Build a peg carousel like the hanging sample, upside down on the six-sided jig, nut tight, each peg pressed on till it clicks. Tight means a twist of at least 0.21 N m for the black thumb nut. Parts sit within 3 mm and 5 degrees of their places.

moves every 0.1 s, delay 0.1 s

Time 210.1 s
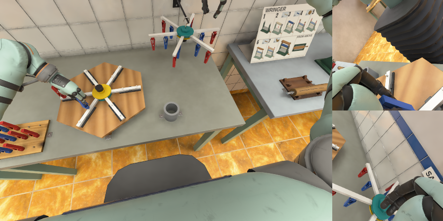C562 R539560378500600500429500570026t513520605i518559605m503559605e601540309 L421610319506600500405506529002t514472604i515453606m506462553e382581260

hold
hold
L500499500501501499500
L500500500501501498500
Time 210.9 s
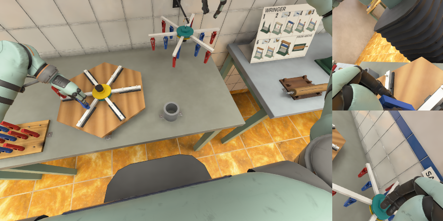C562 R539560378500600500429500570026t513520605i518559605m503559605e601540309 L421611320508600500405507530002t516472604i515453606m506462553e383582260

L500503499
hold
hold
L500503499
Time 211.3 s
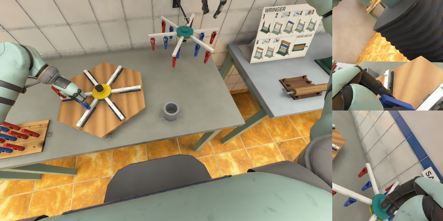C562 R539560378500600500429500570026t513520605i518559605m503559605e601540309 L421612320508600500405507530002t516472604i515453606m506462553e383583260

L500506499
L500507498t501486495
L499508498e505509499
L499507499
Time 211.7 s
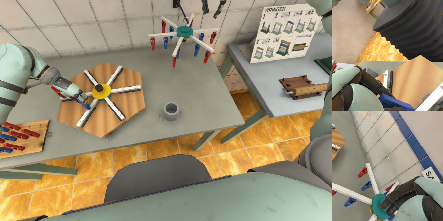C562 R539560378500600500429500570026t513520605i518559605m503559605e601540310 L421613320508600500405507530001t517471604i515453606m506462553e384585260

hold
hold
hold
L499502499500504500500
